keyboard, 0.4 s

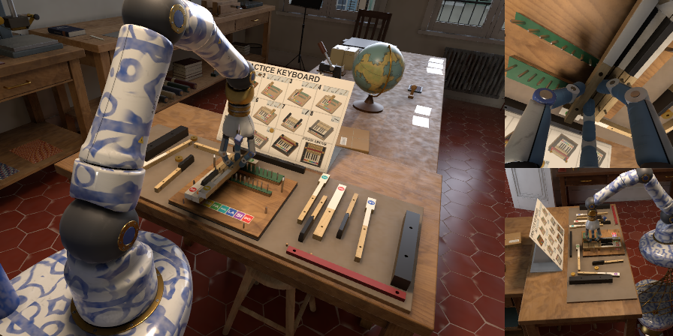R -16 504 803, 0 100 -2, -88 1 47, 19, tips 0 -14 147, 17 10 147, -17 10 147. Base. Camera 585, 3 55 84, 100 -5 0

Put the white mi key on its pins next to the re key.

> f12 x15
